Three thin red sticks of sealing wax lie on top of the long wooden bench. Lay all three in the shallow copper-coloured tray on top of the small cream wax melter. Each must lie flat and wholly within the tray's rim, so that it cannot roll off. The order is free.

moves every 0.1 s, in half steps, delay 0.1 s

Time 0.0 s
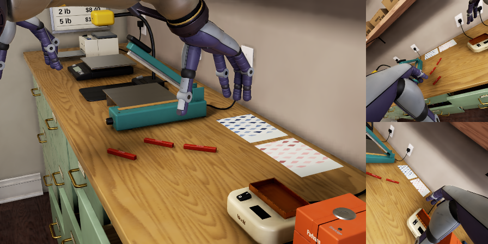C521 R510559433500600500572500569106t516488636i528615637m505616638r482616634 L420553469501600500427501432106t517512636i528385637m506384638r482384634

hold
Rm500498500
Rm500480500r501490502
Rm500458495r504459498
Rm500437476r506432479
Rm500443461r505434459
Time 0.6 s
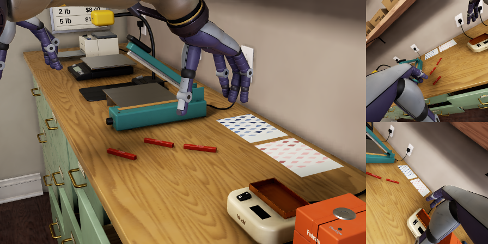C521 R510559433500600500572500569094t516488636i528615637m506583636r485586635 L420553469501600500427501432106t517512636i528385637m506384638r482384634

Rr503462465
Rm500488483r501484476
Rr500495488
Ri500499500r500497493
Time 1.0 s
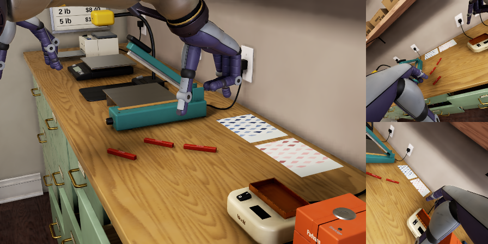C521 R510559433500600500572500569072t517488636i528615637m506537599r489532593 L420554469501600500427501432106t517512636i528385637m505384638r482384634

R500504510t500506501i499494501
R500512523496498498500t500511501i499489501
R503522539495496497500t500513501i499487501
R505528555493496495500t500512500i499489500
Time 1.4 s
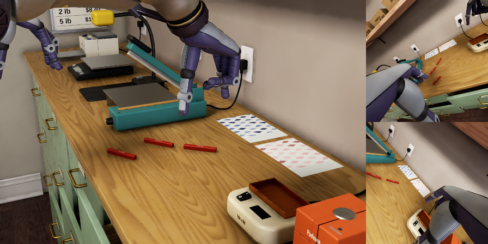C521 R510561436501600498571500570058t517496637i527606639m506536599r489531589 L420554469501600500427501432106t517512636i528385637m505384638r482384634

R508534568491496492500t500511500i499490500
R509542582491496489500t500511500i499490500
R508544588493494488500t500512500i499490500
R510544589492494486500t500511500i499490500
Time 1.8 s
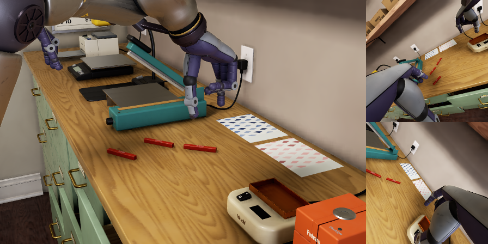C521 R512569451507599492569501572037t517511637i526592639m506536599r489531589 L420553469501600500427501432106t517512636i528385637m506384638r482384634

R508544588493494485500t500510500i499489500
R505546587496494485500t500509500i499487500
R506546585499494486500t500509500i499493500
R504546586500494484500t500500499i500497499
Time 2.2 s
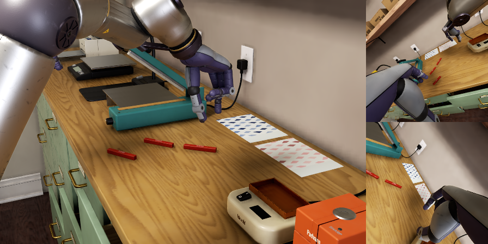C521 R514579471518598488566497575017t517523637i525577639m506536599r489531589 L420553469501600500427501432106t517512636i528385637m505384638r482384634

R501548586500492484500t501508498i499487497m500499497r500500497
R502550583502492483500t500502500i500497500m500500499r500500499
R500552584502492483500t500502501
R499552580503492485500t500503499i500497499
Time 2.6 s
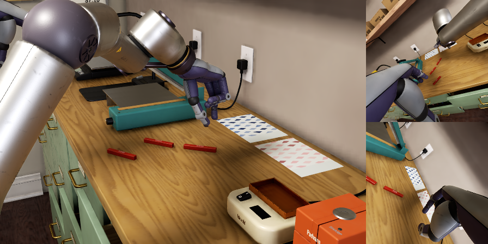C521 R515590489530595489561490579008t517529636i524570638m505536597r489531587 L420554469501600500427501432106t517512636i528385637m506384638r482384634

R500554577504490486500t499501500i500502500m500500501r500500501
R499554570504490486500
R499550557506492488500
R502542542504494492500
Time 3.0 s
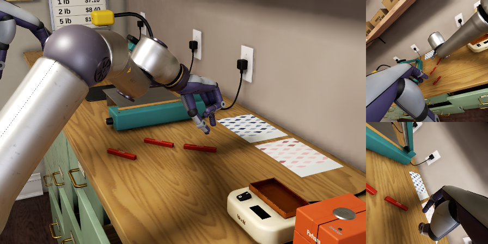C521 R515602507541591494553482583009t516529637i524573638m505536599r489530588 L420554469501600500427501432106t517512636i528385637m505384638r482384634

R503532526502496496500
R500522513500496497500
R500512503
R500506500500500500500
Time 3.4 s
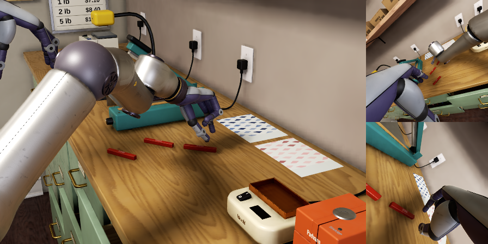C521 R515608511543590495551480584009t516529637i524573638m505536599r489530588 L420554469501600500427501432106t517512636i528385637m506384638r482384634

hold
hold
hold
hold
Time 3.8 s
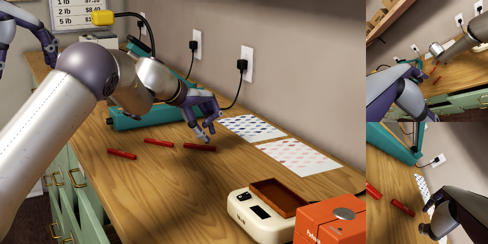C521 R515608510543590495551480584009t516529637i524573638m505536599r489530588 L420554469501600500427501432106t517512636i528385637m505384638r482384634

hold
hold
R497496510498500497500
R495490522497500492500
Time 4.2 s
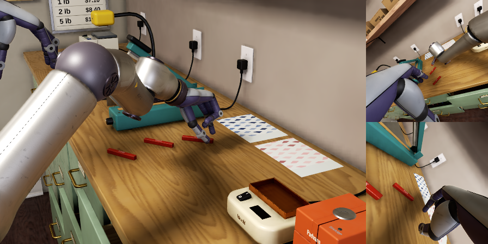C521 R515607511544590495551480584009t516529637i524573638m506536599r489530588 L420553469501600500427501432106t517512636i528385637m506384638r482384634

R492488535496500488500
R494486541494502482500
R494488543493502478500
R491492543494500477500
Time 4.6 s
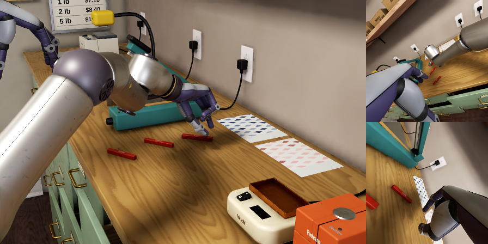C521 R514605518552585491549478584009t516529637i524573638m506536599r489530588 L420554469501600500427501432106t517512636i528385637m505384638r482384634

R493508533495500481500
R495520522496500485500
R499520511
R498514504
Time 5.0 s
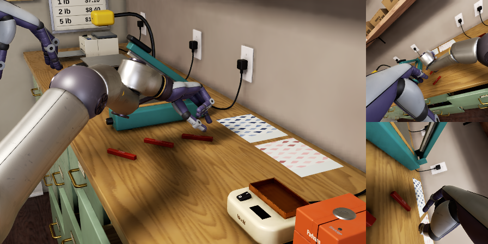C521 R513607525563577488546475585009t516529637i524573638m506536599r489530588 L420554469501600500427501432106t517512636i528385637m505384638r482384634

R500508500
hold
hold
hold
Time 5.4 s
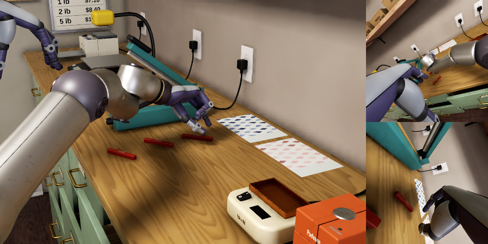C521 R513608525563577488546475585009t516529637i524573638m506536599r489530588 L420554469501600500427501432106t517512636i528385637m506384638r482384634

R501500502499496498500
R502502506498492494500
R500506510498488491500
R500506513498484491500
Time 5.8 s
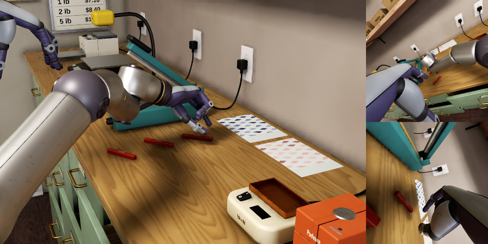C521 R513608526566574491541475588009t516529637i524573638m505536599r489530588 L420554469501600500427501432106t517512636i528385637m505384638r482384634

R502504512498484491500
R502504512498484491500
R501504507499488496500
R501504504499494498500
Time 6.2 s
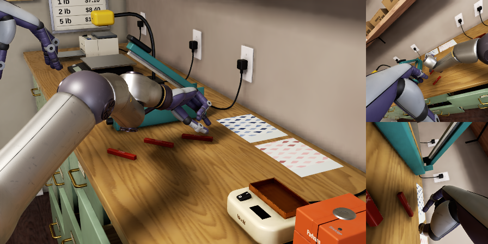C521 R514609528571570497529474592009t516529637i524573638m506536599r489530588 L420554469501600500427501432106t517512636i528385637m506384638r482384634

hold
hold
hold
R499506506
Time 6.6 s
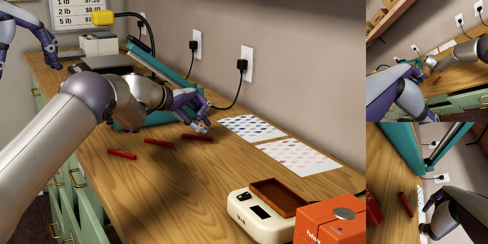C521 R514609529571570498528474592009t516529637i524573638m505536599r489530588 L420554469501600500427501432106t517512636i528385637m505384638r482384634

R500514513497500500500t501506499i500494499m500499499r500500499
R499524518496498501500t500502500i500498500m500501500r500501500
R498526520496498501500t501504499i500497499m500500499r500500499
R500526516496500501500t501510497i499490497m500499496r500499496
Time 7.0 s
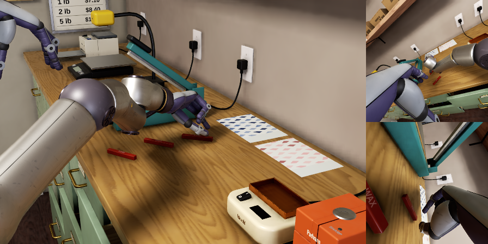C521 R514614532571570496528477593004t517532636i524570638m506537598r489531588 L420554469501600500427501432106t517512636i528385637m505384638r482384634

R499522508t500501500i500499500m500499500r500499500
R501516504t500505499i499494499m500499498r500499498
R501510502500498500500t499494502i500506502m500501503r500501503
R500506500m500501502r500501502
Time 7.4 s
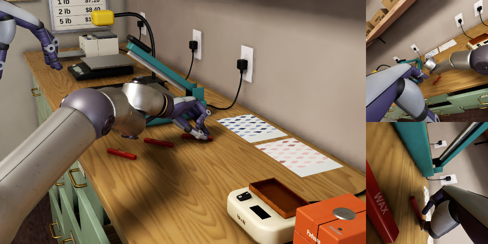C521 R514618533571571496527478594000t517535636i524567637m505536597r489530587 L420554469501600500427501432106t517512636i528385637m505384638r482384634

R500502500
hold
hold
R500504500498502501500t500504500i500498500
R500506500t500505500i499496500
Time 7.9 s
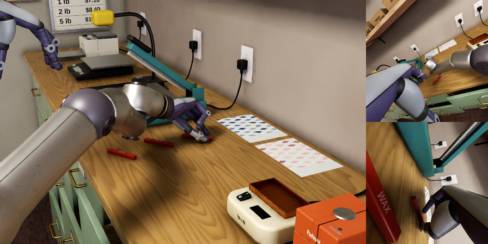C521 R514618533570571495528478594004t516533637i524570638m506536598r489531588 L420554469501600500427501432106t517512636i528385637m506384638r482384634

Rt500505500i499496500
Rt500505500i499495500
Rt500505500i499495500
R500502500t500505500i499495500
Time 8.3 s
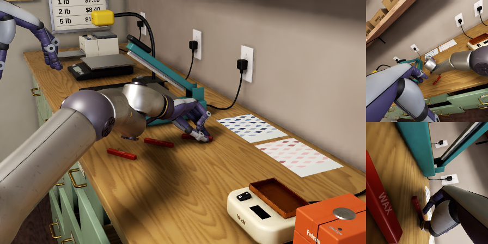C521 R514618533570571495528479594000t516537637i524564638m505537599r489531588 L420554469501600500427501432106t517512636i528385637m505384638r482384634

Rt500504500i500499500
Rt501509497i499493497m500499498r500499499
R500502500t502517494i499485494m500498495r500498495
Rt503522491i499480491
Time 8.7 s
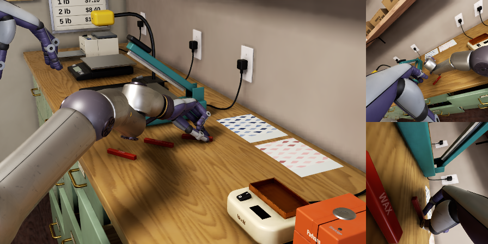C521 R513619533570571495528479594000t516538637i523562638m505537598r489530587 L420554469501600500427501432106t517512636i528385637m506384638r482384634

R500492500501500502500t502515495i499487495m500498495r500499495
R500480500503500500500t501509497i499493497m500498495r500499495
R501468502504500499500t502509497m500498495r500499495
R502464503506500498500m500498495r500499495
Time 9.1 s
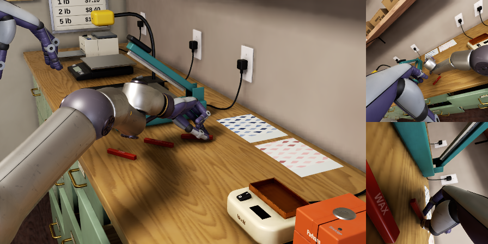C521 R513616533570571496528478593000t515539637i523561638m506537595r489528580 L420554469501600500427501432106t517512636i528385637m506384638r482384634

R501468502m500498495r500499495
R500478500502500499500m500498495r500499495
R501490502502500499500m500498495r500500495
hold
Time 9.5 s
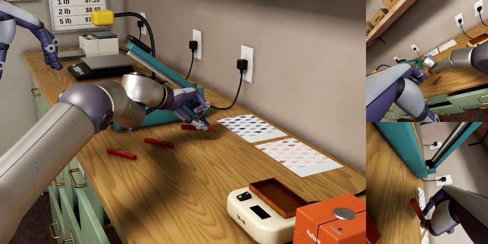C521 R514610534571570498528475593000t516539636i523562637m505535591r489527574 L420554469501600500427501432106t517512636i528385637m506384638r482384634

R500500500m500499495r500501497
hold
R500498500m500499495
R502484499503500500500m500499495
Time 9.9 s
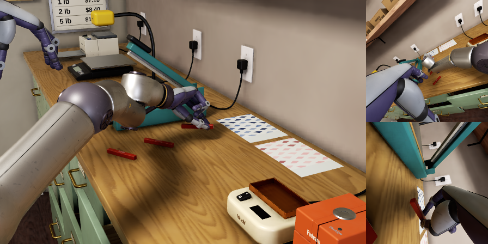C521 R514610534571570498528475593000t515539636i523562638m505535587r489528571 L420554469501600500427501432106t517512636i528385637m506384638r482384634

R503466498504500499500
R510450487506504498500m500499496
R520444474507510499500
R533448448506518501500t503509498i499492497m500499497
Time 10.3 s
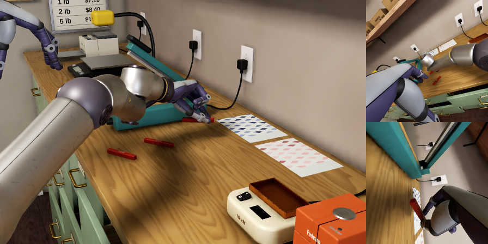C521 R516600531572570499531470590000t515539636i523562638m506534582r489528570 L420554469501600500427501432106t517512636i528385637m506384638r482384634

R544460427504524502500m500498497
R553472415501526502500
R553482415500526503500t503511496i499490496
R553488415498526501500t503514495i499488495
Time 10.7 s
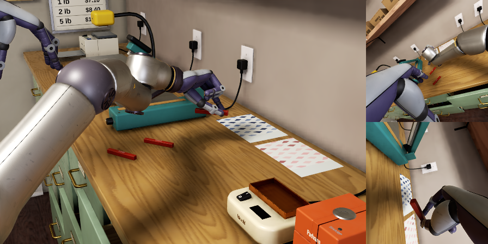C521 R525594516570571489545469584000t515539637i523562637m505532580r489528570 L420554469501600500427501432106t517512636i528385637m506384638r482384634

R553492412498526501500t504515495i499486494
R549496410497526502500t504517494i499484493
R549496407497526502500t504515495i499486494
R545498408497524500500t504513496i499488495
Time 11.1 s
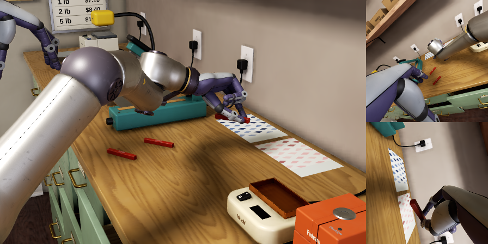C521 R538592493565571473563471572000t515540636i523561637m505532580r489528570 L420554469501600500427501432106t517512636i528385637m505384638r482384634

R544498407497524500500t504511497i499490496m500500498
R539500408496526501500t504510498i499491497
R537500405494526499500t503509498i499492498
R531502404496524498500t503510497i499491497m500500499
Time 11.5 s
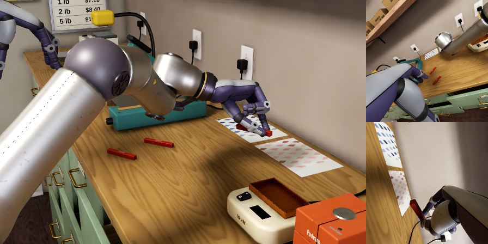C521 R546592472559570460575472560000t515539637i523562638m505532579r489528570 L420554470501600500427501432106t517512636i528385637m506384638r482384634

R530502402496524498500t503509497i499492497
R524504402494526499500t503510497i499491496
R519506401493526501500t504513496i499489495
R511508404492524499500t503510497i499491496
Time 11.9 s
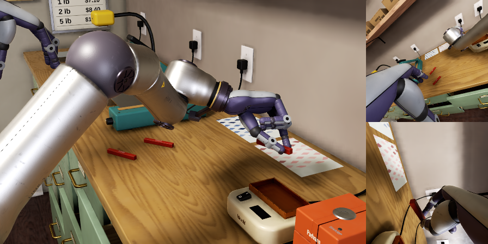C521 R551593450551568447584473546000t515539637i523561637m506532580r489528570 L420554469501600500427501432106t517512636i528385637m506384638r482384634

R505510412492522499500t504513496i499489496
R495514430492518499500t504515495i499487495
R492516448492514499500t504512496i499489496
R494516469493508501500t503510497i499491496
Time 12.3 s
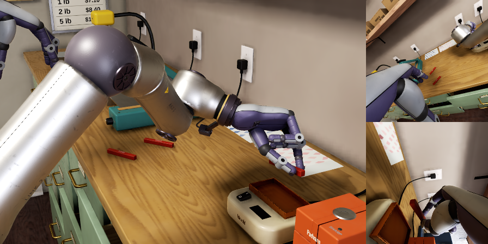C521 R551596433544564437590475536000t515540636i523561638m505532579r489528570 L420554469501600500427501432106t517512636i528385637m505384638r482384634

R499514486t503509498i499492497
hold
R500504500
hold
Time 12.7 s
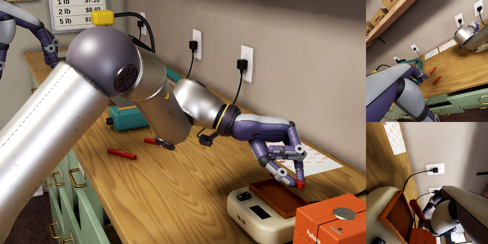C521 R551597431542563435590476535000t516539637i523562638m506532579r489528570 L420554469501600500427501432106t517512636i528385637m506384638r482384634

hold
R501506502498502501500
R501514502497502502500
R501520502497502505500
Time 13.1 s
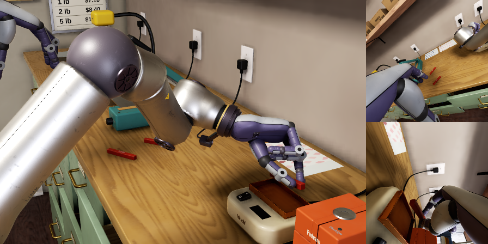C521 R551599431541563434591477535000t516539637i523562638m506533579r489528570 L420554469501600500427501432106t517512636i528385637m506384638r482384634

R501522502497504505500
R502520503
R502514503498500501500
R504510502498500501500
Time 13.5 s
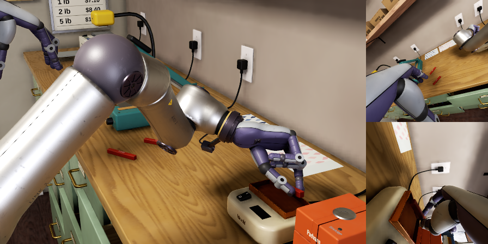C521 R551603432538563432592480534000t516539637i523562638m506533579r489528570 L420554469501600500427501432106t517512636i528385637m506384638r482384634

R503506500
R500504500
R500502500
hold
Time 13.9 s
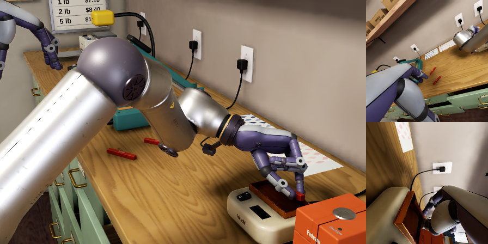C521 R551604432538563432592481534000t516539637i523562638m506533579r489528570 L420554469501600500427501432106t517512636i528385637m506384638r482384634

hold
Rt503507498i499494498
Rt501502499i500498499
Rt500499500i500501500m500500501
Rt500499500i500501500m500500501
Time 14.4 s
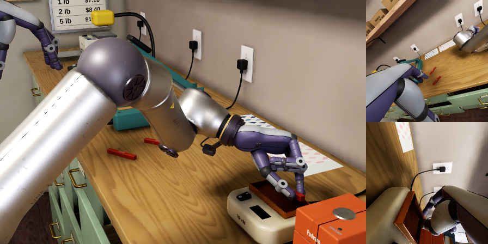C521 R551604432538563432592480534000t516538637i523563638m506533580r489528570 L420554469501600500427501432106t517512636i528385637m505384638r482384634

Rt500498500i500502500m500500499
Rt500498500i500502500m500500499
Rt500495500i500506500m500500503r500500503
Rt501493500i501508500m500502509r500501509
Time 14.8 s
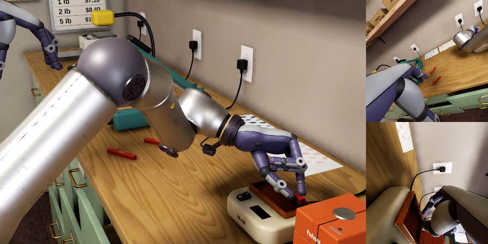C521 R551604432538563432592480534000t516535637i524566638m505533580r489528571 L420554469501600500427501432106t517512636i528385637m506384638r482384634

Rm500502510r500501512
Rm500503510r500502511
Rm500502508r500502508
Rm500501507r500501505
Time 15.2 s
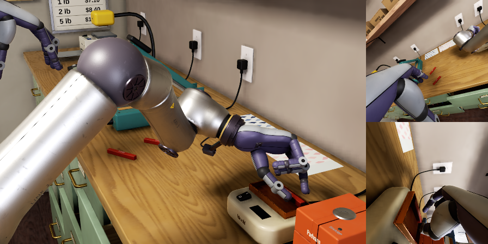C521 R551604432538563432592480534008t516530637i524572638m506536593r489530585 L420554469501600500427501432106t517512636i528385637m505384638r482384634

Rm500501505
Rr500500502
R500498500
R500496500m500500501
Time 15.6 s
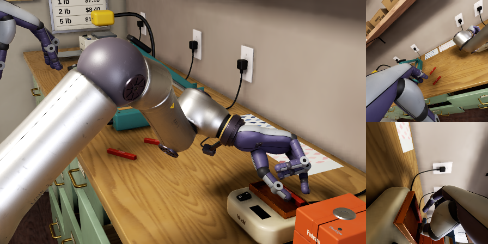C521 R551604432538563432592481534009t516529637i524573638m506536598r489530588 L420554469501600500427501432106t517512636i528385637m506384638r482384634

R498494501
R497490505502500499500
R494482512506498498500
R490478529510494500500
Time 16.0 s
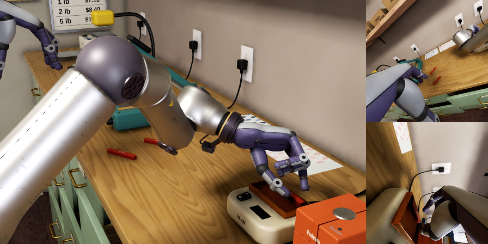C521 R551602433539564434592479534009t516529637i524573638m505536599r489530588 L420554469501600500427501432106t517512636i528385637m505384638r482384634

R483478549515492503500
R471482569519488508500
R462486584520484509500
R455490589520482509500
